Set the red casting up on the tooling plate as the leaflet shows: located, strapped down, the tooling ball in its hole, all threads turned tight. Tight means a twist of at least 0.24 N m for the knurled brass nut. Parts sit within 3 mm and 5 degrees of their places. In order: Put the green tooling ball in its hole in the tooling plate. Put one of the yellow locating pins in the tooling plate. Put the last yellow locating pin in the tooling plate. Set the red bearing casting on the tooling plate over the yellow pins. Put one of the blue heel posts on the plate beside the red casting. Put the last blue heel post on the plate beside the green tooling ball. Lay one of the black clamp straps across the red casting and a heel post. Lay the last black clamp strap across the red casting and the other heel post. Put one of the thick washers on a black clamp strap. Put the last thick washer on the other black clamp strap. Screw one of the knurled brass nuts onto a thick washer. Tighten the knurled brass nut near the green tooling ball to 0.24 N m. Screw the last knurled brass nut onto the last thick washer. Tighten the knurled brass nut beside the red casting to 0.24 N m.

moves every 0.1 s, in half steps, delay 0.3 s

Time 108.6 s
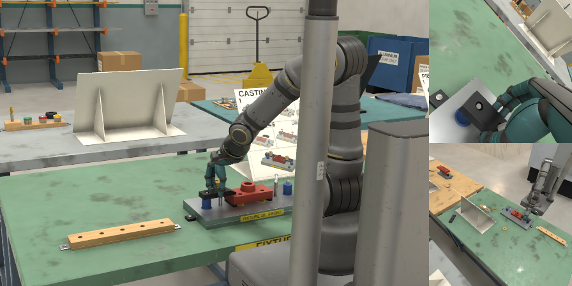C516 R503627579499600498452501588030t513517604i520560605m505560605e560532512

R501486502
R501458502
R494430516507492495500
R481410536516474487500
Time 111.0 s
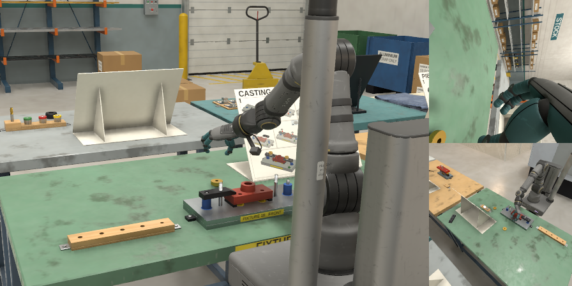C516 R504611617488576564402481504042t513512604i520567605m505567605e558535528

hold
hold
R503500501
hold
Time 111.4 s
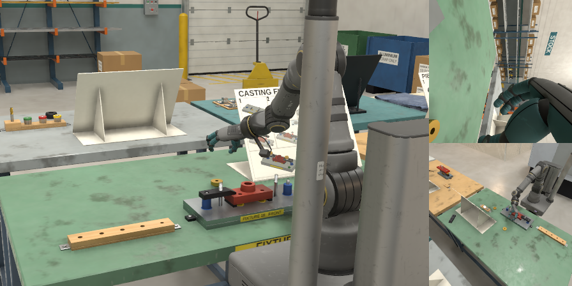C516 R506611621480571568402479493042t513512604i520567605m505567605e555536530

B500499500
B500495500
B500489500
B501481500
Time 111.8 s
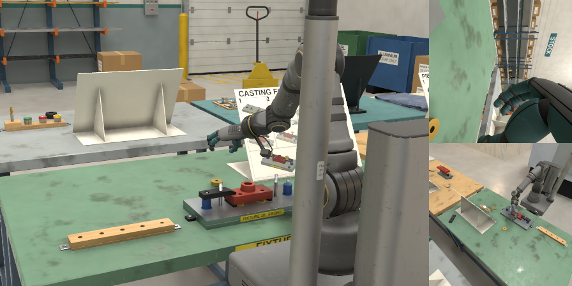C516 R507611621480571568402479493042t513512604i520567605m505567605e554536530

B501474500
B502467500
B502460500
B502454500
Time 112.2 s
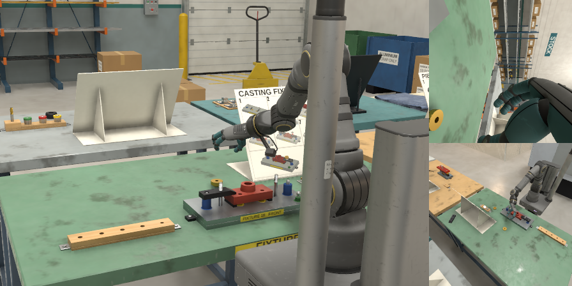C516 R511611623480571568402480493042t513512604i520567605m505567605e558536532

B502448500
B502443500
B503438500
B503434501
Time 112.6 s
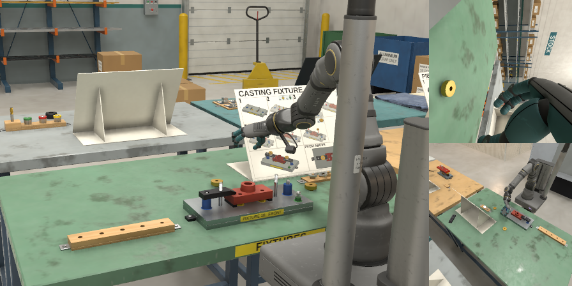C516 R527611632480571568402479493042t513512604i520567605m505567605e572536540

B503431501
B503428500
B503426500
B503425500
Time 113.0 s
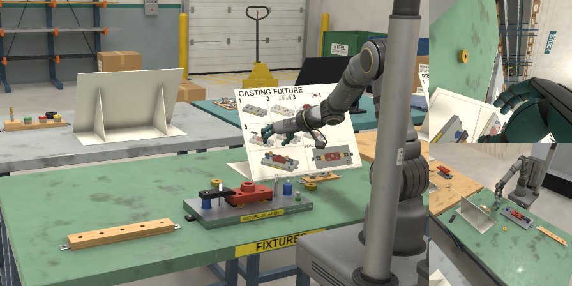C516 R550611645480571568402480493042t513512604i520567605m505567605e594536552

B504425500
B504425500
B503426501
B503428501
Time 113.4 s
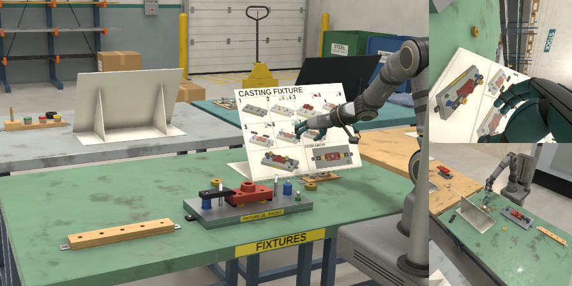C516 R577611659480571568402479493042t513512604i520567605m505567605e621536567

B503431500
B503435500
B502439500
B502443500
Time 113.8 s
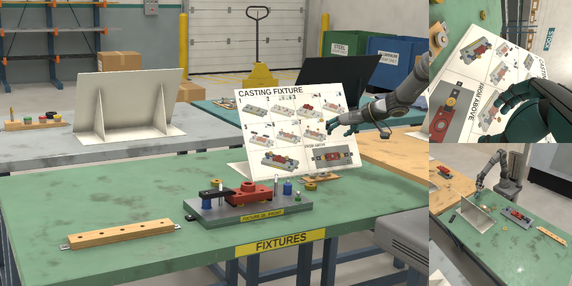C516 R604611674480571568402479493042t513512604i520567605m505567605e648536582

B502448500
B502453500
B502460500
B502467500
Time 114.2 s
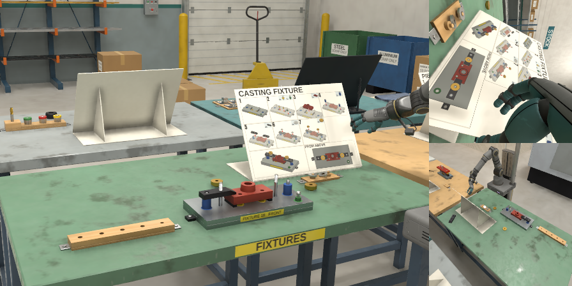C516 R626611686480571568402479493042t513512604i520567605m505567605e671536594

B501474500
B501481500
B501488500
hold
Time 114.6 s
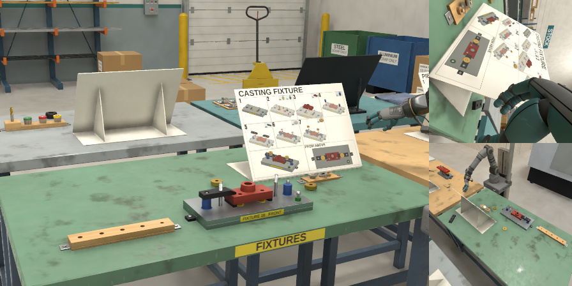C516 R640611694480571568402479493042t513512604i520567605m505567605e687536603

hold
hold
hold
hold
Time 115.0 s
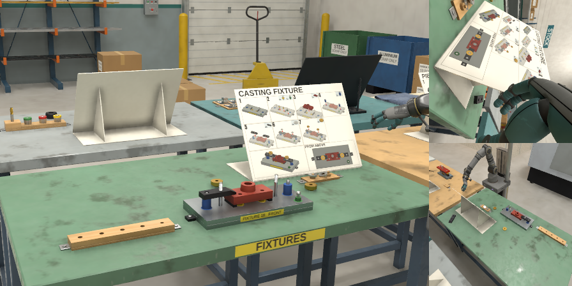C516 R644611696480571568402479493042t513512604i520567605m505567605e692536606

Ri500501500
Rt515507500i500510500m500505501
Rt536526493i501528495m500522502
Rt544545480i502540487m500541496
Rt529557466i502541478m499552482
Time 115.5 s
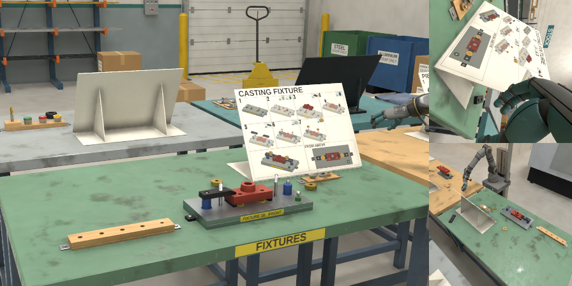C516 R644611696480571568402479493042t514512604i520567605m505567605e691536606

Rt498555462i501526482m498539480
Rt487536474i500513489
Rt496512489i500504496
Rt498501500i500497503m500492507
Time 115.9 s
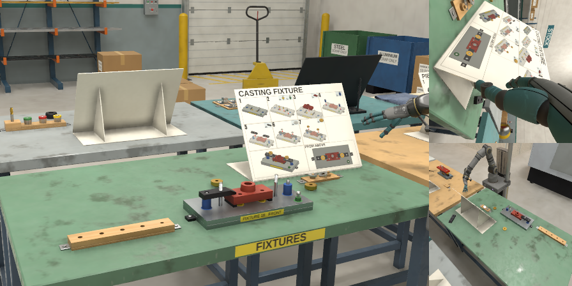C516 R644611696480571568402479493040t563561581i522612590m505615598e691536606

Rt496493510i502492507m500455519
Rt487488514i502481515m501417500
Rt479485512i501478515m501420463
Rt481488507m500452451
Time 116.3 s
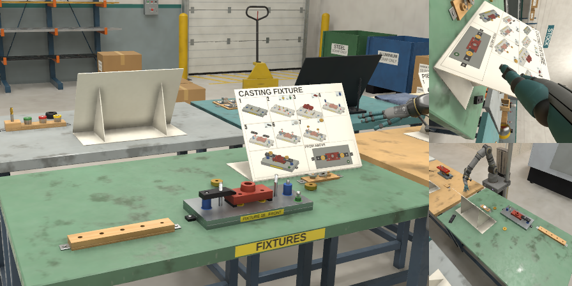C516 R644611696480571568402479493024t552583565i522617585m503622593e691536606

Rt487493503m500487466
Rt495498499i500496502
Rt499498500m500500494
R501502506t500498500
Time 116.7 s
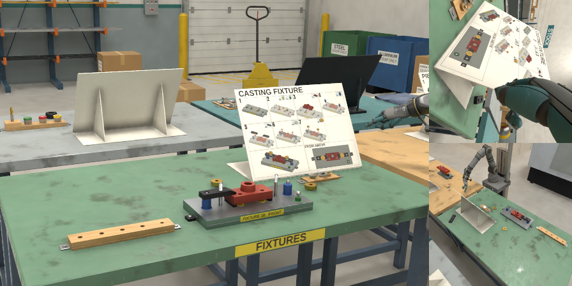C516 R644611696480571568402479493000t530569579i524595601m504534563e691536606

R498508527
R493516555498500501500
R482530590496502502500
R470542615494502502500
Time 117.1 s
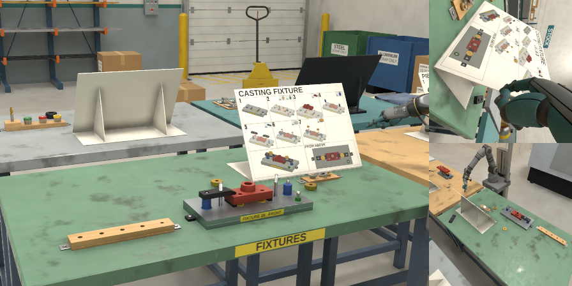C516 R644611697480571568402479493000t528566579i524593602m504533555e691536606

R454552626494502502500
R438558626494502502500
R423562615495504504500
R410562601495504504500
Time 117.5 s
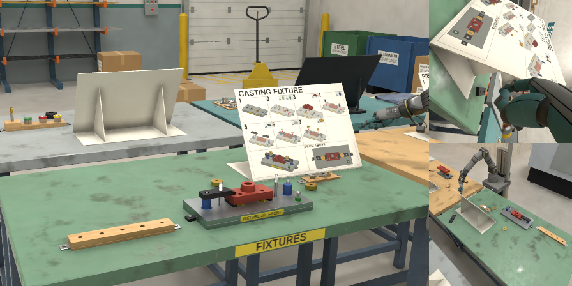C516 R640616711480572566402479494000t528566580i524592602m504533554e686542616

R400562582495504504500
R395558564495504504500
R396552546
R403544532497502503500
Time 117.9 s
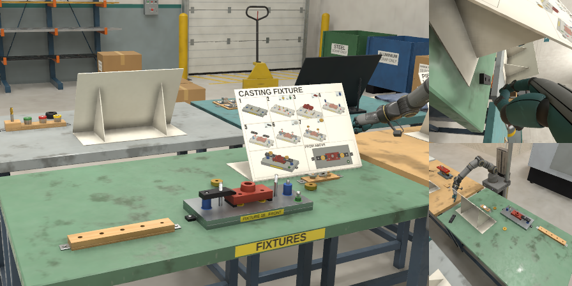C516 R628626729480574564403477496000t528565580i524592602m504533554e678558633

R415536519499502503500
R427528512
R438522502
R450516500
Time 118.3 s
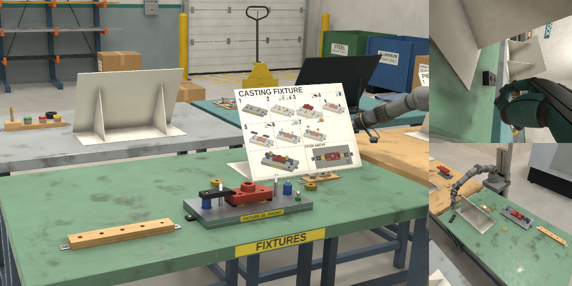C516 R612634737480576562403476498000t528565580i524592602m504533554e671576640

R467510499
R478506499
hold
hold
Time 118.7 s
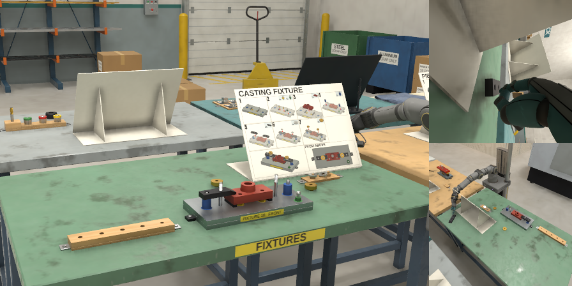C516 R602638738480576562403476499000t528565580i524592602m504533554e668588642

hold
R500498500
hold
hold
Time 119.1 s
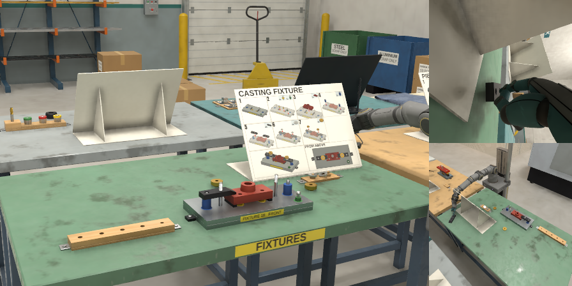C516 R599639737480576562403475499000t528565580i524592602m504533554e667592642

R500504500
R500512500
R501516502
R501516502
hold
R500506500i501499500
R505506502
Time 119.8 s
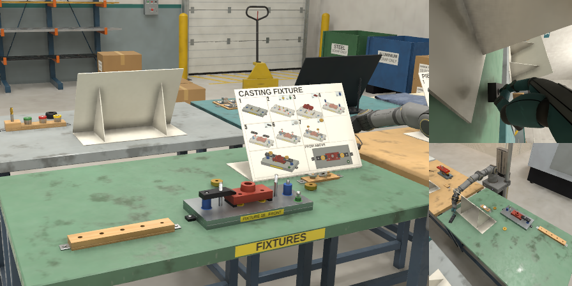C516 R599640737480576562403475499000t528565580i524592602m504533554e667593642

R512504508
R525504513i502499500
R539504520i502497501
R553502523
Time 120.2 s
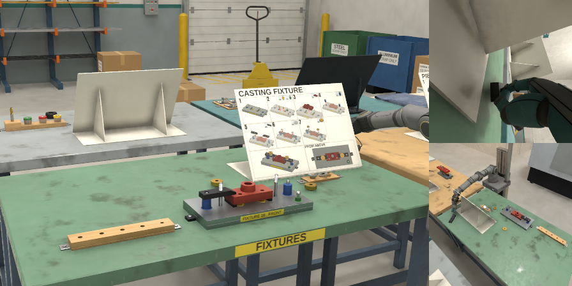C516 R599641738479576562403475498000t528565580i523594602m504533554e668595642

R561502522i500495502
R566500518i500495502
R566500513i500495502
R564500508i500495502
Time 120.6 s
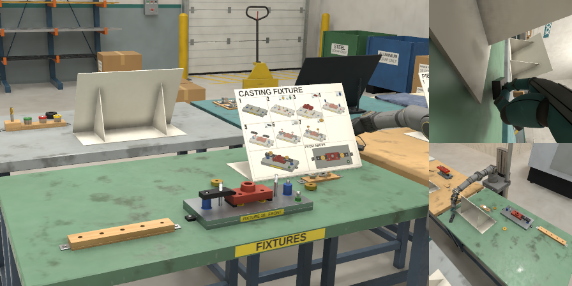C516 R604642740479576562403475498000t528565580i525595601m504533554e670595644

R558500504i500495501e514462498
R546500500e507470497
R534500499
R521500498i500496501
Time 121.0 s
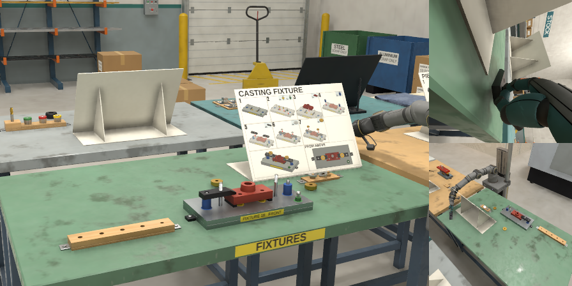C516 R614642743479576562403475498000t528565580i525593602m504533554e674590645

Ri500498501
hold
R503500501
hold
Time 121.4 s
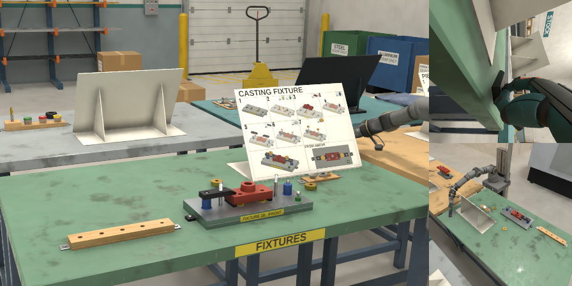C516 R621642743479576562403475499000t528565580i524591602m504533554e675585645

hold
R503494501i500498501
R503488501
R500478500i500499501
R500474500
R500474500492506508500i500501499
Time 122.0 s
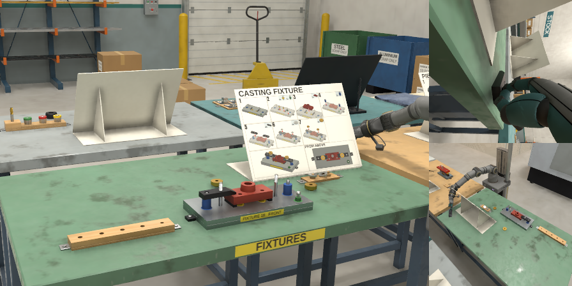C516 R621642742480576562403475499000t528565580i524591602m504533554e675585645

R503476501485516515500i500502499
R503474503470528528500
R504472505459538537500
R504468505448546546500
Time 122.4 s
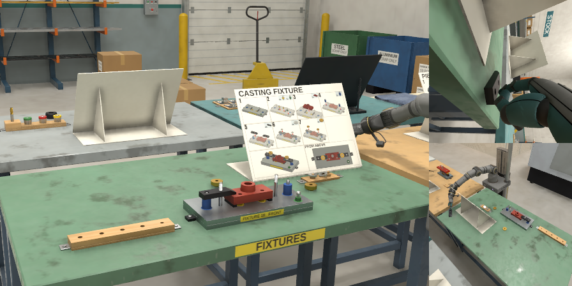C516 R621638743480576562403475499000t528565580i524590603m504533554e675583644

R502470506441552551500
R501474506438556554500
R498476505436558555500
R496482506436558555500
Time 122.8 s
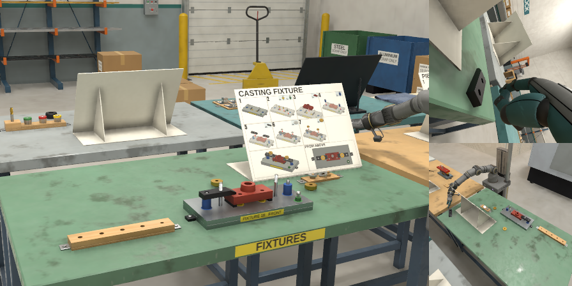C516 R622634743475583550412460524000t528565580i524592602m504533554e676580644

R491486504436558555500
R488492503436558555500
R486498502438558554500
R483506501440554554500
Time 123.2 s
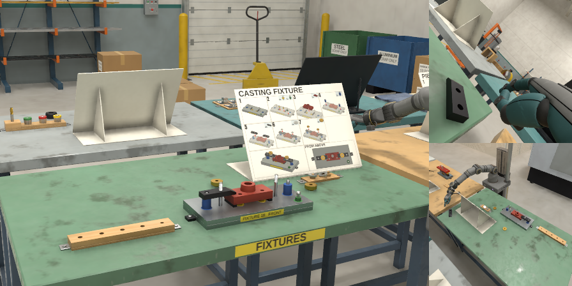C516 R621631743461588529440453564000t528565580i524592602m504533554e676577643

R482510499445552549500
R483512496453544542500
R485510495460538534500
R486508497470528528500
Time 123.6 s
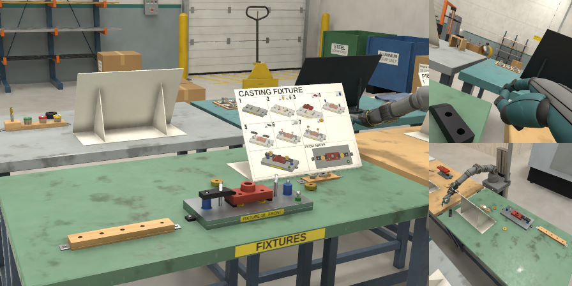C516 R618630743442580514478468592000t528565580i524592602m504533554e675577642

R490506498480520519500
hold
R497500499495504504500
hold
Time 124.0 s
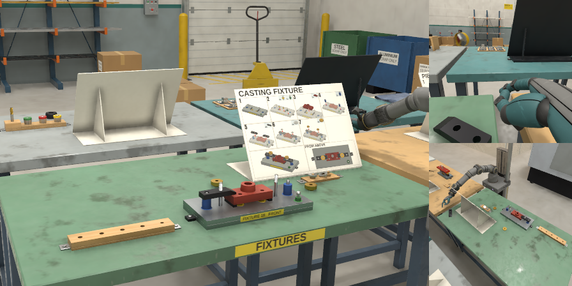C516 R615631742428569511505490599000t528565580i524592602m504533554e672577641

hold
hold
hold
hold
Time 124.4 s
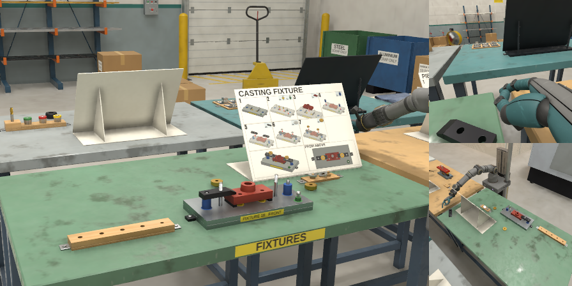C516 R614632742426566511510495599000t528565580i524592602m504533554e672577641

hold
R502500499
hold
R502498499
R502498499
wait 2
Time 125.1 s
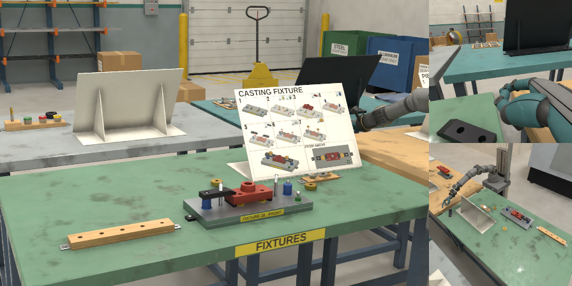C516 R614632742426566511510495599000t528565580i524592602m504533554e672577641

hold
Rt500499502
Rt499487514i499499501m500499510
Rt495464525i497498502m500508532
Rt491441523i496497502m500535547
Rt488440512m501555539
Rt489455500m501549519
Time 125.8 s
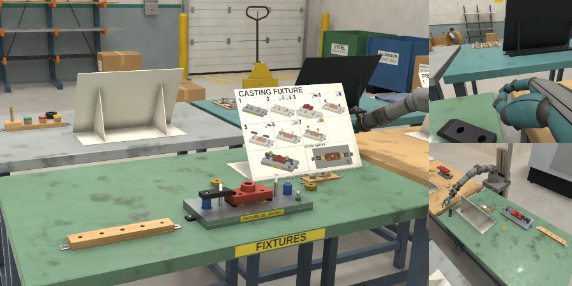C516 R614632742426566511510495599000t527559587i524592602m504532560e672577641

Rt493475496m501526502
Rm501510499
hold
hold
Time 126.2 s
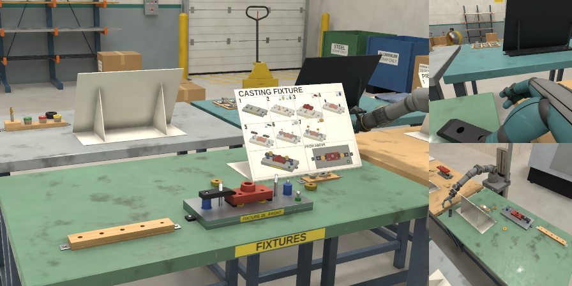C516 R614632742426566511510495599077t515497605i520589604m505584606e672577641

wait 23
R493504499t500511501i500491501m500494500
R486510497t500516501i500485501m500488500
R475518498t500515501i500486501m500487500
R469522498t499506500i500490500m500488500
R466526497498502501500t499505500i500495500m500495500
